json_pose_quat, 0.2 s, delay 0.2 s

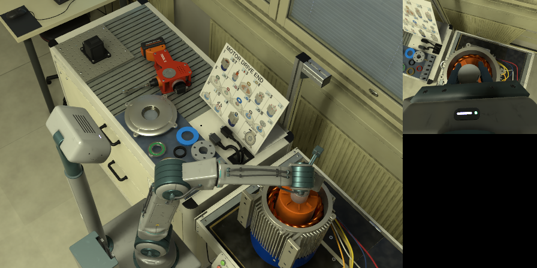R 517 -214 456, 53 21 -82, 37 -93 0, 39. Base. Camera -273 -620 1798, 38 45 -81, 78 -63 2
{"arm": {"position": [0.517, -0.214, 0.456], "rotation": [0.054, -0.937, -0.179, -0.295], "gripper": 0.039}, "base": [0.000, 0.000, 0.000]}

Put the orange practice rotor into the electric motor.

{"arm": {"position": [0.514, -0.214, 0.409], "rotation": [0.053, -0.938, -0.179, -0.292], "gripper": 0.000}}
